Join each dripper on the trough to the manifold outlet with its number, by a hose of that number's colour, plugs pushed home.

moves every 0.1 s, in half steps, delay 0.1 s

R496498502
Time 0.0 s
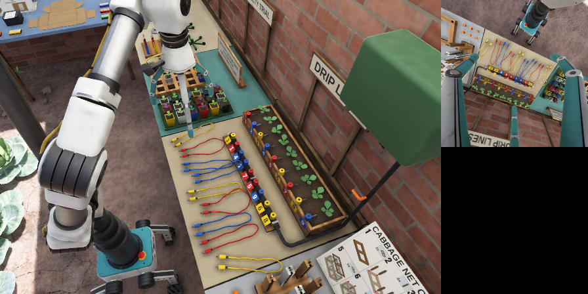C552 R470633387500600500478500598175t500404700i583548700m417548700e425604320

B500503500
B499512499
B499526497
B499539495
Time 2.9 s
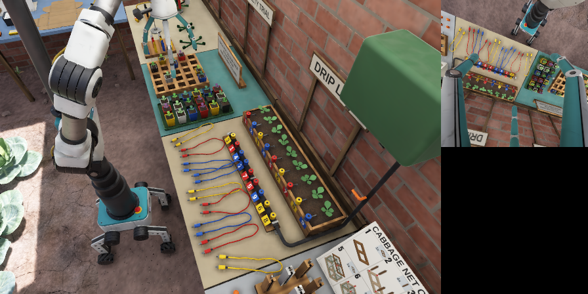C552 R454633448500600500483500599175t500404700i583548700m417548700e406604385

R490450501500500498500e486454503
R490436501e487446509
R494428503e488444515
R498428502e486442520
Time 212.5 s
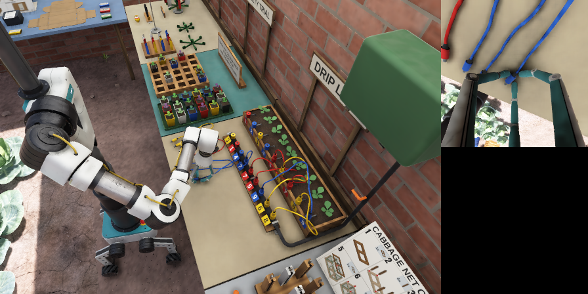C552 R466786423478597494530500404021t500483699i514509697m485509700e445705344

Rt500505500i500499502m505497500
Rt500499500i500499502m500500499
Rt500506498i498498500m508495497
Rt500514495i489492496m518489493
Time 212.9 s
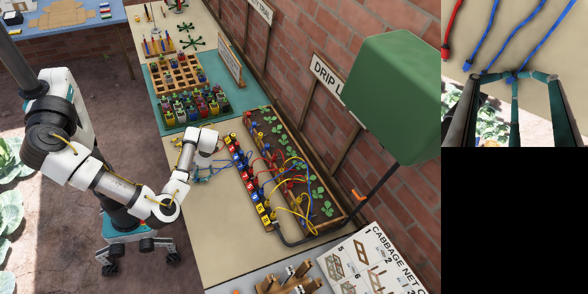C552 R466786423478597494530500404017t500484700i511508698m487508700e445705344

Rt500522492i481487492m526484489
Rt500522492i481487491m524483488
Rm519483489
hold
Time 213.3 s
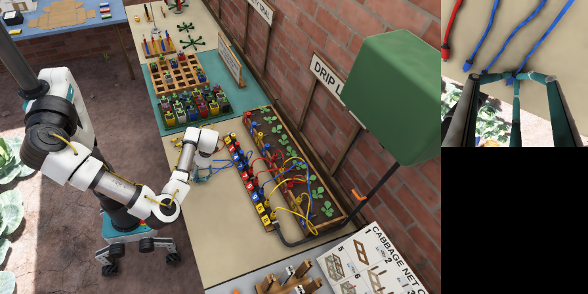C552 R465787423477597494530501404008t500487699i507506696m497508698e444706344

hold
R496494498
R498484500
R500464504500498496500
R509442511503496492500t500515495i491492496m511487494
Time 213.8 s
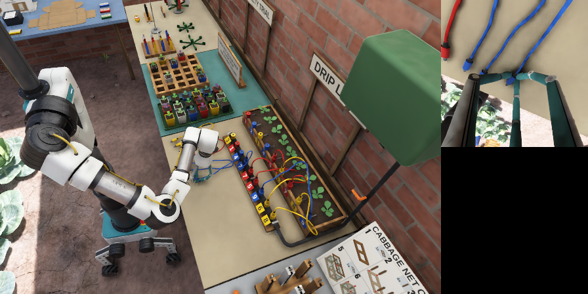C552 R465784423478597494530501405008t500487699i507506696m497508698e445705344

R521426524508494483500
R532420537515490474500
R543416550519488468500i490492496
R552416559522486462500e513472491
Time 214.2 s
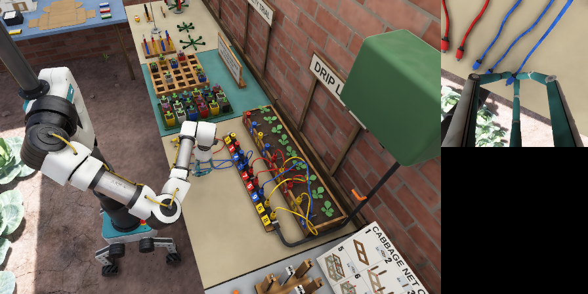C552 R470774427488599499534503406008t500487699i507506697m497508698e446702342

R557414564524484459500e513474491
R559416564526484457500e511476491
R559416564526484457500e509482489
R559416564528484457500e505486489
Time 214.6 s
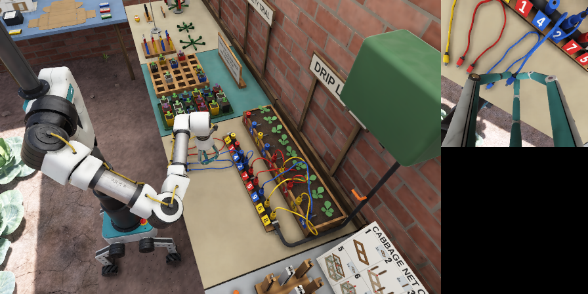C552 R481762438510599512543507410008t500487699i507506697m497508698e449698342

R559418564528484457500e503488492
R559418564528484455500e501492492
R559418564526484455500e501494494
R561422564526484455500e500498496
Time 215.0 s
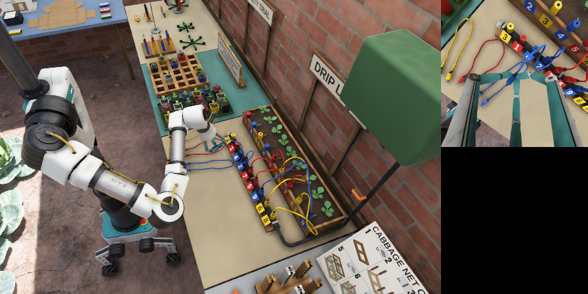C552 R492749449530591527552509415008t500487699i507506697m497508698e449697341

R563430568526484455500e498504498
R568442571528484455500
R572458575528482455500
R576472579528482455500
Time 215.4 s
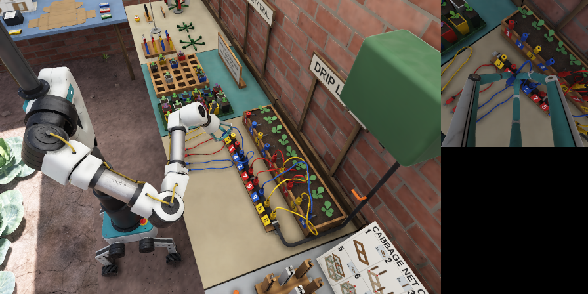C552 R503738460546578543561507421008t500487699i507507697m497508698e449698342

R579482582526482455500t500516495i488491495m512487493e484536524
R581490584526484455500t500518494i486489493m515485492e483540532
R583494584528484455500t500520493i484488492m517484490e482544538
R585498584528484455500t500521492i483487491m518483489e477552547
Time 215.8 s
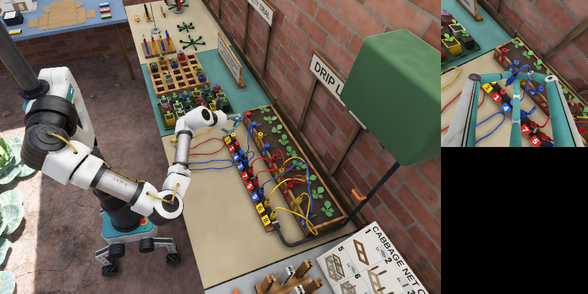C552 R517735474558559557569503427008t500487699i507506697m497508698e447703347

R586512576528484455500e466564556
R586526570526484455500m518484490e455574567
R578546556524484459500e442584578
R567560543520486464500e433586587
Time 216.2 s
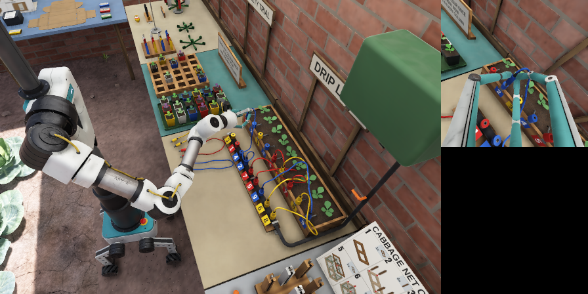C552 R531736486563536568574496433007t500487699i506506696m497508698e442713357

R547566529515490474500e434576583
R528564519e443558572
R513552511505498491500e459540552
R505536506e473524535
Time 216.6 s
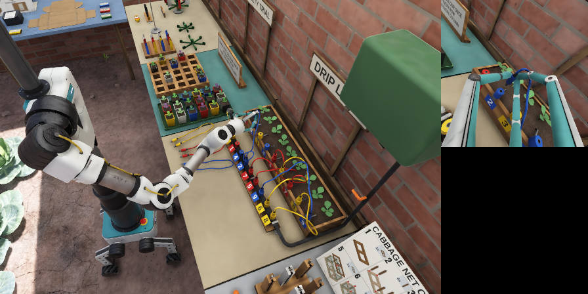C552 R538745490563525573577492436007t500487699i506506696m497508698e433723368

Re486512520
R500508502
hold
hold
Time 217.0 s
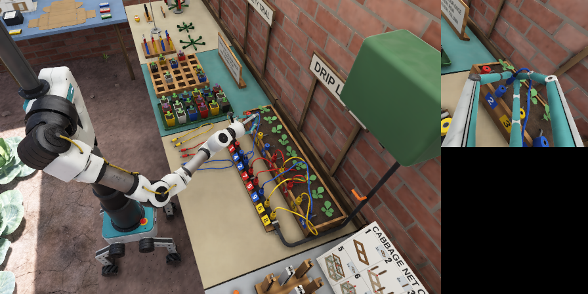C552 R538748490564524573576492436007t500487699i506506696m497508698e431724371

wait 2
R498500502498498500500t500526489i478484488m523480486
R498506502t500527489i477483488m525479485
R498514504496498498500t500528489
R496522504496498498500t500524490i481485490m521481487
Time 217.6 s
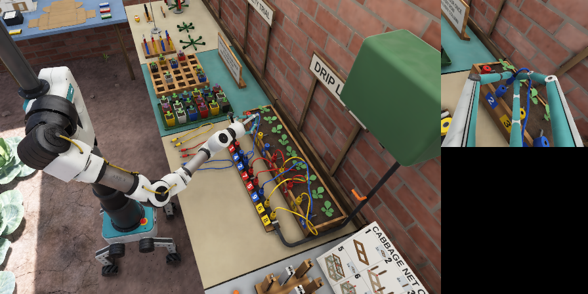C552 R538749490563524574577492437007t500487699i506506696m497508698e431724371

R496524504t500519493i486488493m515484491
R496524502
R498526500498500500500t500520493
R498526498i486488493
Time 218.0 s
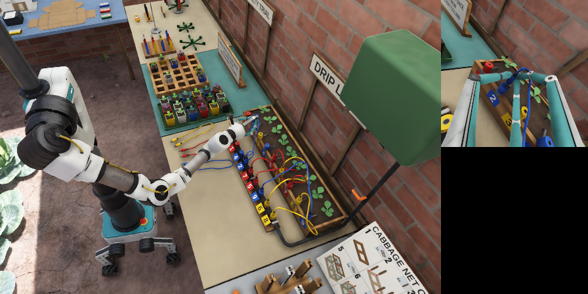C552 R538753490563525574577490437007t500487699i506506696m497508698e430725373

R500532496t500521492i484487492m517483490
R499538494t500524491i480485490m519481489
R501538492t500527489i476483487m521479486
R501542488t500528488i474483486m521479486
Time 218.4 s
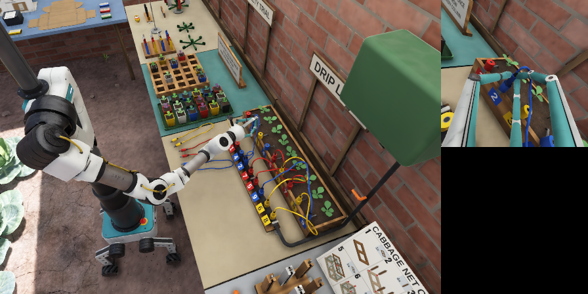C552 R538755491563524574578490438008t500487699i508506696m499508697e428726375

R503542486t500527489i473484487m523479485
R504542483
R504540483
R504538483
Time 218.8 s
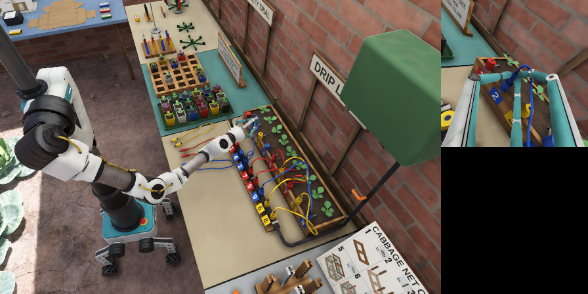C552 R538756490562523575578491438010t500486699i511505697m503508696e427727376

R505530485
hold
hold
R503522490
R499514494t500521492i476488490m514486491
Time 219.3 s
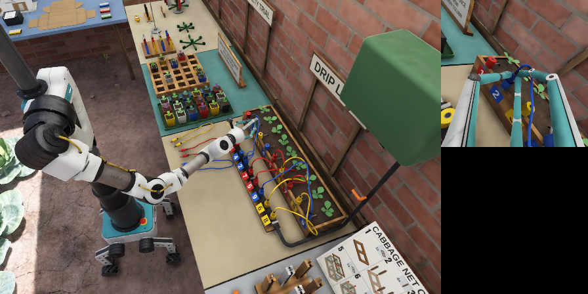C552 R538757490562523575578491438011t500486699i512505698m504507696e427727376

R500504498t500507498i492496497m505495497
R498498502t500499500i501500500m499500500
R498496502t500499500i501500500m498500500
Rt500498500i500500499m497501501
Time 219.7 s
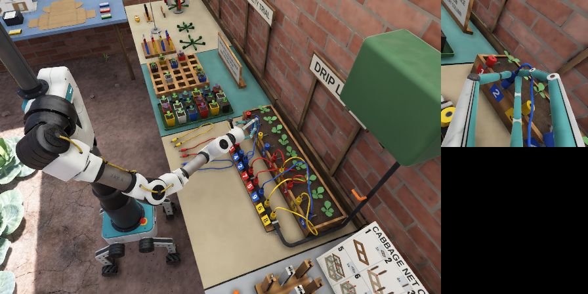C552 R538757489563525574577491437014t500484699i515507698m503508696e428727374

Rt500498500i500501500m497501501
Rt500495500i504503500m492503501
Rt500492500i508505501m483505502
Rt500495500i506504501m483503502
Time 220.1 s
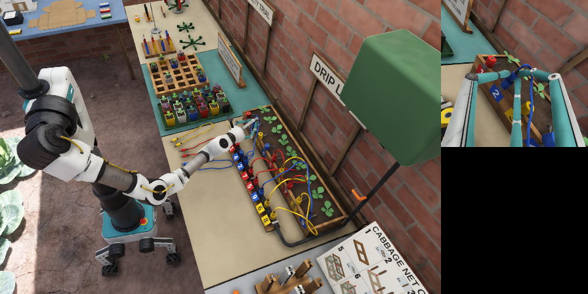C552 R538757490563526573577490437025t500478699i519510698m493511697e428727374

Rt500499500i502502501m488501502
Ri499501501m494500501
R496496500m497500501
R491494495
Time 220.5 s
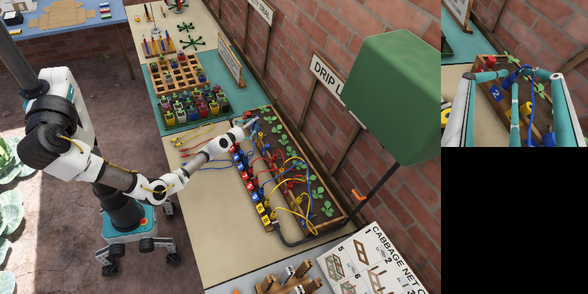C552 R538757490563525573577490437033t500477699i520511699m481512699e428727374

R484490486
R471484469498500502500
R457476454497502506500
R445466439491506515500
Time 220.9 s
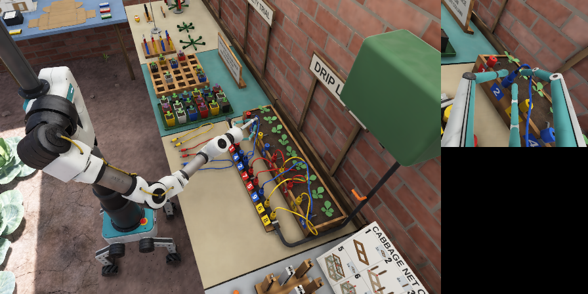C552 R535755486563527573577491437033t500477699i520512700m480512699e428727367

R435458432484508524500
R430454427479512532500e573404366
R426456423474512539500
R424456421472514541500
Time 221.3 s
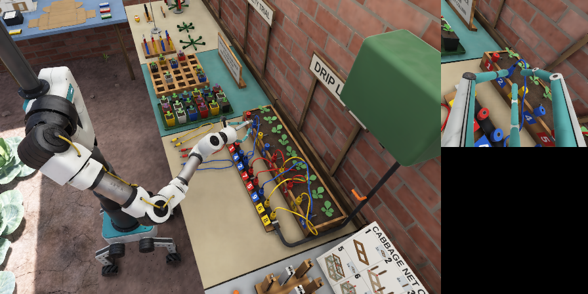C552 R525749475562541567574495433033t500477699i520512700m480512699e437716347

R424454421470514543500
R424454423470514543500e552396436
R424452425470512543500
R424456429470512543500
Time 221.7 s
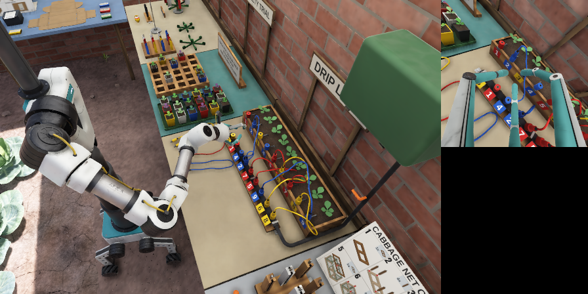C552 R514744462555563555569501428033t500477699i520512700m480512699e445700336

R423462438470514543500
R419480456470514543500
R415500479470514543500e535456529
R411520499470514543500
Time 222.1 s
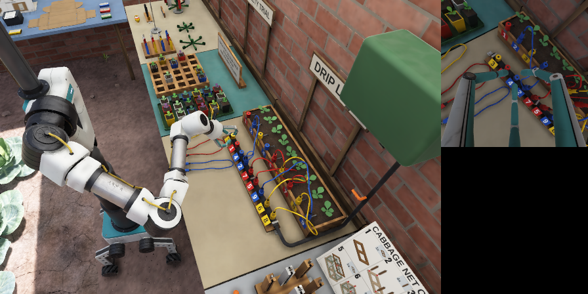C552 R501742452543581540563505423033t500477699i520512700m480512700e450691335

R409536515470514543500
R406546522470514543500
R404550526470514543500
R404552528472514541500e517508585
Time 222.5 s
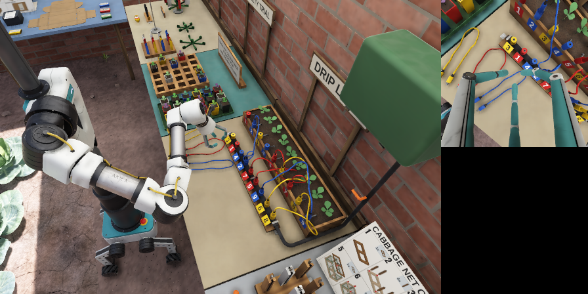C552 R486749453525594524556506417033t500477699i520512700m480512700e454690346

R406554528472514541500
R406556528472514541500
R408556528472514541500
R406558528472516543500
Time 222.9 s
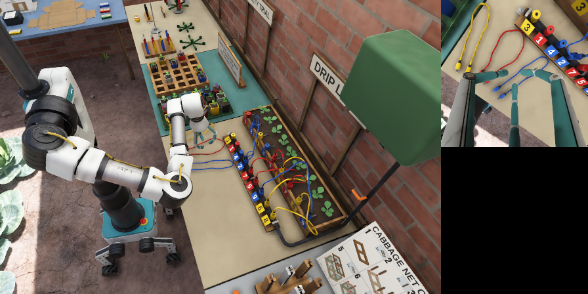C552 R471758456505600509548505413033t500477699i520512700m480512699e455692359

R408560526472514541500
R416562523474514539500
R428564520477512533500e484526564
R445566514484508524500
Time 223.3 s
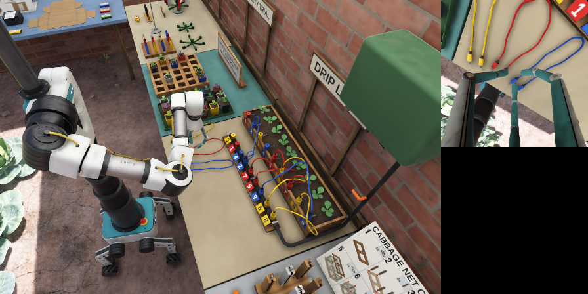C552 R457768458484599495541502409033t500477699i520512700m480512699e453697372

R461564508490506515500
R476554504
R486540501
R494524501500500500500
